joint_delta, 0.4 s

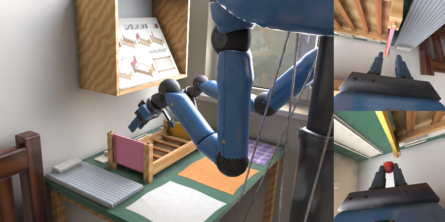R joints -25 34 69 -5 -58 7, 727 69 910, 67 23 -71, -33 94 0, 25. L joints 22 -11 141 -6 -88 7, 426 377 960, 58 34 -74, -50 86 0, 36. Torso joints 653. Base. Camera -739 779 1399, 87 -39 -29, -41 -91 2

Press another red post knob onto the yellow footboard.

R480555392488556523475 L501500500501500500500 B500500500
